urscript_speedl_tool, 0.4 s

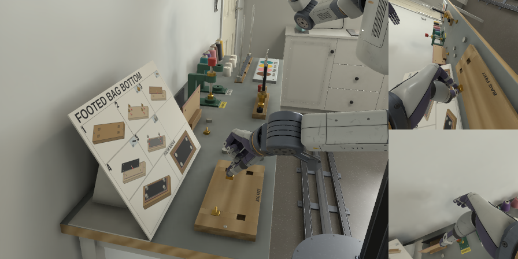R 118 56 1393, -53 57 -62, -71 11 70, 96, tips 15 -12 123, 21 106 124, 4 106 125, -13 107 122, -28 104 102. L 97 447 715, -54 83 14, -11 9 -99, 0, tips 15 -37 124, 16 -53 126, 6 -43 72, -10 -40 64, -21 -39 57. Base. Camera 515, 1 43 90, 100 -2 0

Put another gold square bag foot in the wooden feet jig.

speedl(in_tool([0.000, 0.000, 0.000, 0.00, 0.00, 0.00]), a=5) # right
rq_move(0) # right
set_thumb([0.000, 0.000, 0.000]) # right
set_index([0.000, 0.000, 0.000]) # right
set_middle([0.000, 0.000, 0.000]) # right
set_ring([0.000, 0.000, 0.000]) # right
set_little([0.000, 0.000, 0.000]) # right
speedl(in_tool([0.040, 0.210, -0.043, 0.14, 0.03, 0.21]), a=5) # left
rq_move(255) # left
set_thumb([0.000, 0.000, 0.000]) # left
set_index([0.000, 0.000, 0.000]) # left
set_middle([0.000, 0.000, 0.000]) # left
set_ring([0.000, 0.000, 0.000]) # left
set_little([0.000, 0.000, 0.000]) # left
set_base([0.000, 0.000, 0.000])
